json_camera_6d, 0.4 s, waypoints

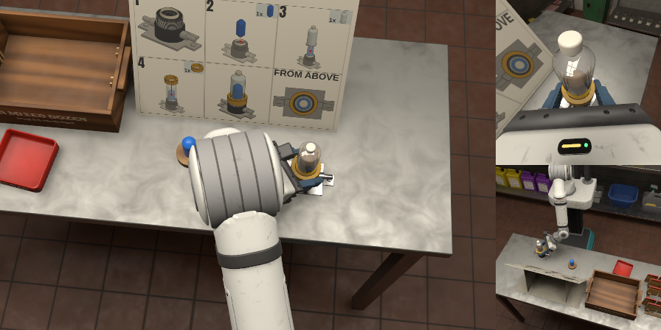R 115 5 1225, 70 -10 71, 46 82 -34, 58. Camera 1192, 0 -37 -93
{"arm": {"position": [0.115, 0.005, 1.225], "rotation": [0.549, -0.561, -0.620, 0.459, 0.822, -0.337], "gripper": 0.058}}

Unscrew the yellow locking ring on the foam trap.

{"arm": {"position": [0.115, 0.004, 1.225], "rotation": [0.288, -0.806, -0.517, 0.882, 0.434, -0.184], "gripper": 0.053}}
